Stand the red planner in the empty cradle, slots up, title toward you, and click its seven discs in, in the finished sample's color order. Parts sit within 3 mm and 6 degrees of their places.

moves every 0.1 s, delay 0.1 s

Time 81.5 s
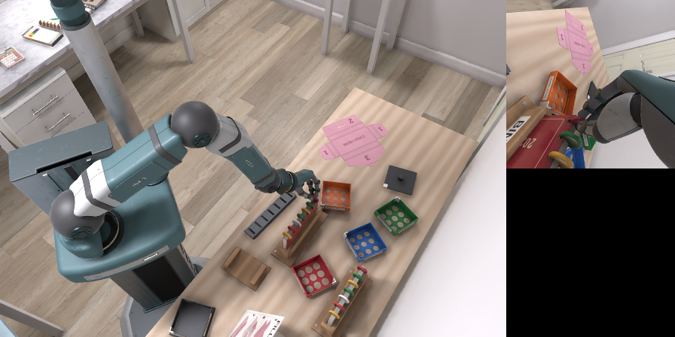C555 R530779409541588475559495581000t515539624i523554625m506554625e460652382

R501508499
R500508499
R500509499499500501500
R500509499
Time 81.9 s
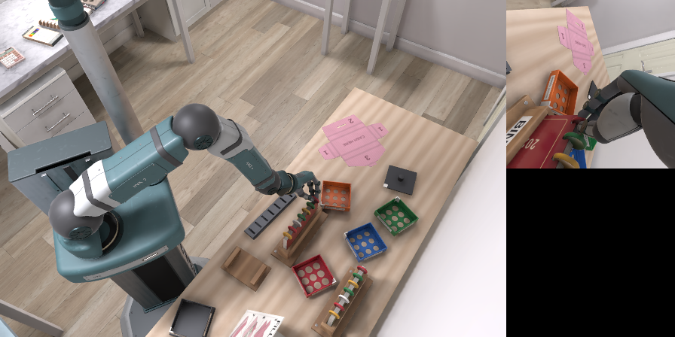C555 R531780409542587475559495581000t514539624i523554625m506554625e461654382

R500508499t503518493
R499504500
R498500500
R498497500500500501500
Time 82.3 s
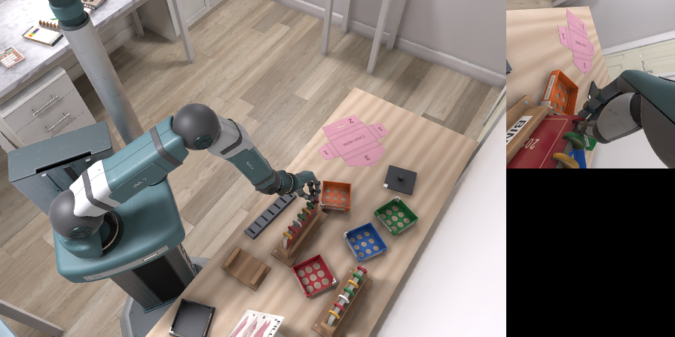C555 R531780409541588475559495581000t514539624i523554625m506554625e461654382

R498495500
hold
hold
hold
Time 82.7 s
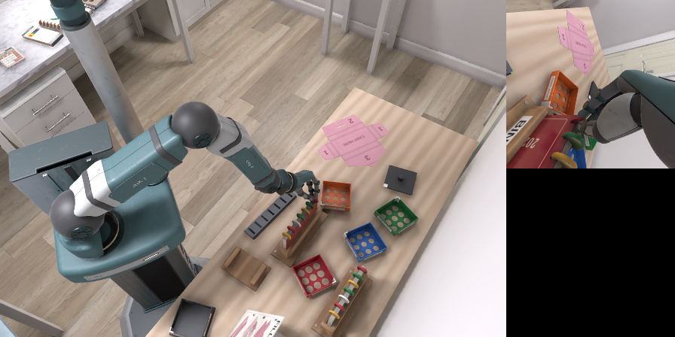C555 R530779409541588475559496581000t515539624i523554625m506554625e460653382

hold
hold
R500500500
R500501500t501514495i499492497m500493497
R500502500t500505499i500497499m500498499
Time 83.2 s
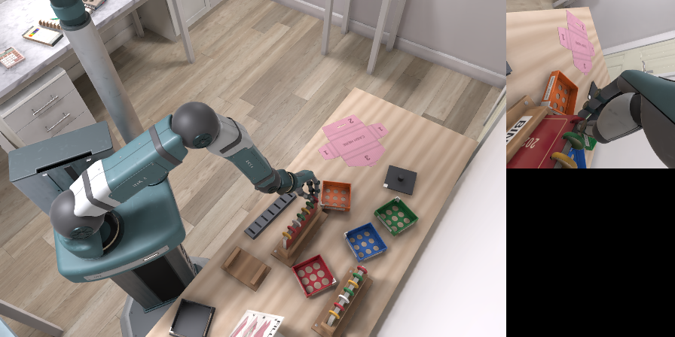C555 R531779409541588475559496581000t515539624i523554626m506554625e460653382

Rt500499500i500501500m500501500
Rt500497500i500503500m500503500
R499499500t500496500i500504500m500503500
R499495500i499503500
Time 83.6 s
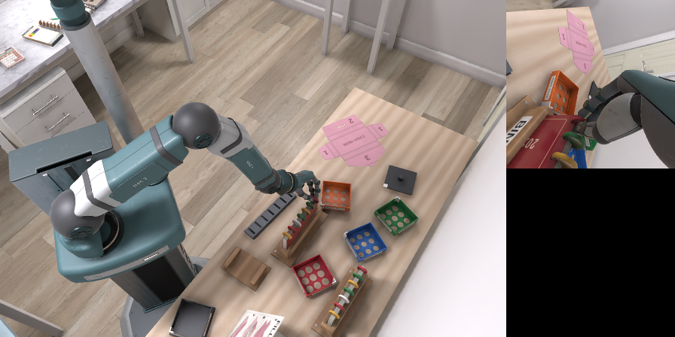C555 R530780409541588475559496581006t515536624i523557626m506557625e460653382

R499489500t500496500i499506500m500505500
R498478499t500490500i500512500m500512500
R496468498i501510500
R488461496
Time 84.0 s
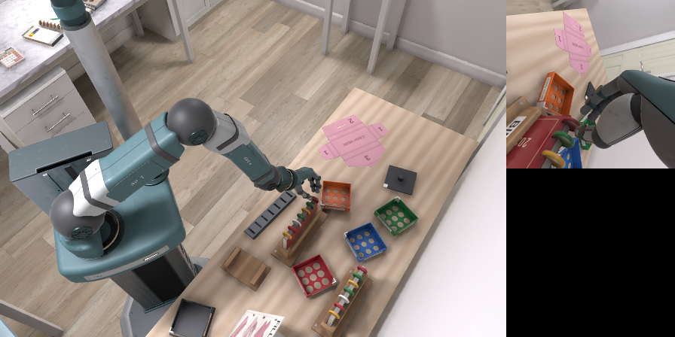C555 R530771409541588475559496581025t514527624i523568626m506567625e457646381

R480458493t501497500
R476462491
R478469491
R485479493t500499500
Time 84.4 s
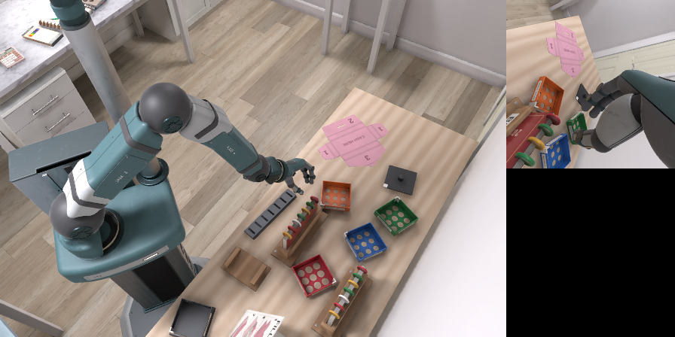C555 R521756405541588476558495581030t515525624i524570626m506570625e447631377

R491487496
R496494498
hold
R500500499
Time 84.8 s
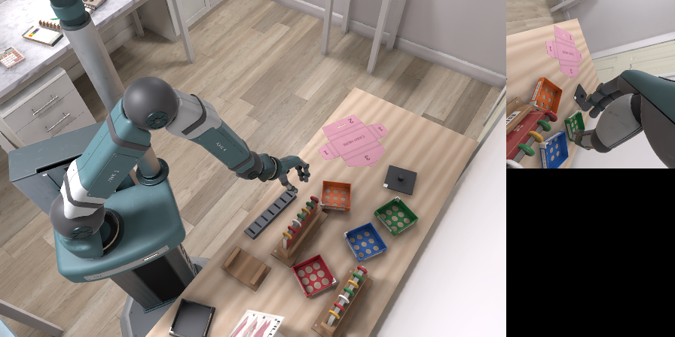C555 R519752404541588475559496581031t515524624i524570626m506570625e444628375

hold
hold
hold
hold
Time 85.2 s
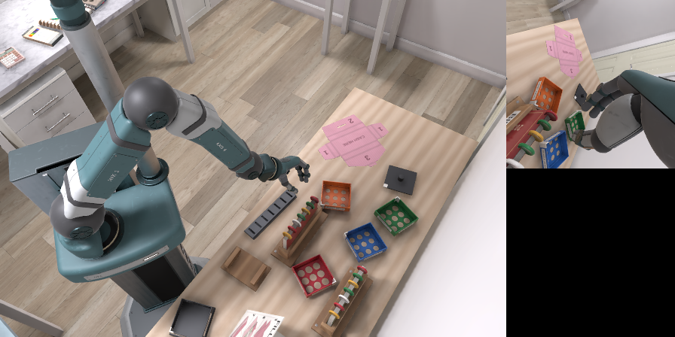C555 R519752404541588475559496581031t515524624i524570626m506570625e444628375

hold
hold
hold
hold
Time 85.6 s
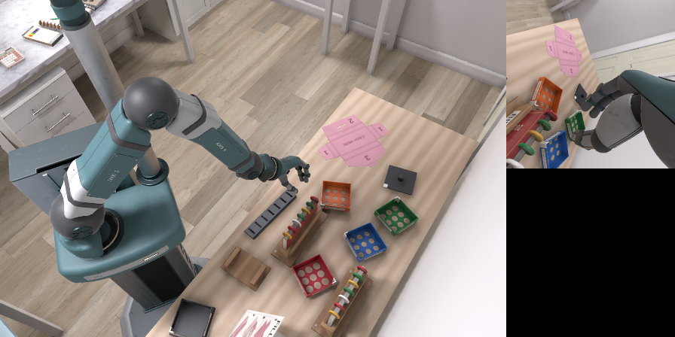C555 R519752404541588475559496581031t515524624i524570626m506570625e444628375

done
